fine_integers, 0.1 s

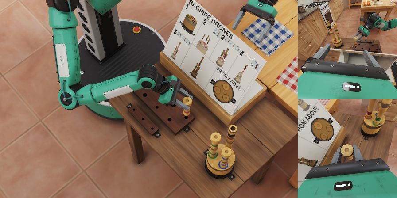R 674 -137 170, 66 38 -65, 50 -87 -1, 37. L 692 154 380, 18 -89 -42, -96 -8 -25, 110. Camera 1273 -771 1952, -36 27 -89, 68 74 -5
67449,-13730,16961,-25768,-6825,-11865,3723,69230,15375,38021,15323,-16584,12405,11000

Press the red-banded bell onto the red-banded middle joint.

67852,-13800,22023,-25760,-6818,-11883,2757,69221,15379,38023,15321,-16593,12415,11000
